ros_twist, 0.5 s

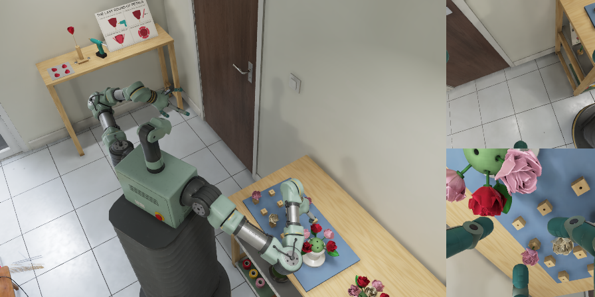R 352 -500 228, 23 -22 -95, 17 97 -18, 60, tips 0 -38 147, 33 19 146, -33 19 147. L 420 221 493, 65 -32 -69, -33 -94 13, 142, tips 0 82 147, 71 -41 147, -71 -41 147. Base. Camera -583 -760 1708, 54 39 -74, 55 -83 -4

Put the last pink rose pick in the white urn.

right_twist: {linear: {x: 0.166, y: 0.086, z: -0.082}, angular: {x: -0.24, y: -0.30, z: -0.33}}
right_gripper: {position: 0.060}
right_thumb: {thumb_x: 0.000, thumb_y: 0.000, thumb_z: 0.000}
right_index: {index_x: 0.000, index_y: 0.000, index_z: 0.000}
right_middle: {middle_x: 0.000, middle_y: 0.000, middle_z: 0.000}
left_twist: {linear: {x: -0.001, y: 0.000, z: 0.000}, angular: {x: 0.00, y: 0.00, z: 0.00}}
left_gripper: {position: 0.142}
left_thumb: {thumb_x: 0.000, thumb_y: 0.000, thumb_z: 0.000}
left_index: {index_x: 0.000, index_y: 0.000, index_z: 0.000}
left_middle: {middle_x: 0.000, middle_y: 0.000, middle_z: 0.000}
cmd_vel: {linear: {x: 0.000, y: 0.000}, angular: {z: 0.000}}
